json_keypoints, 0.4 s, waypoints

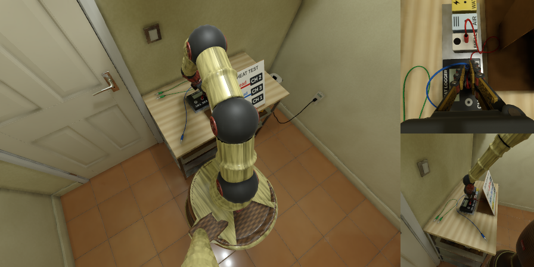R 594 -329 82, -4 -45 -89, -100 6 2, 12. Base. Camera 26 153 957, 36 -27 -90, -60 -80 0
{"arm": {"points": [599.4, -275.0, 189.4, 610.5, -329.9, 82.1, 578.1, -327.9, 82.6]}, "base": [0.0, 0.0, 0.000]}

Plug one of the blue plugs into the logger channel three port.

{"arm": {"points": [597.1, -275.4, 175.8, 602.9, -329.5, 68.3, 582.6, -328.2, 68.5]}, "base": [0.1, 0.0, 0.000]}
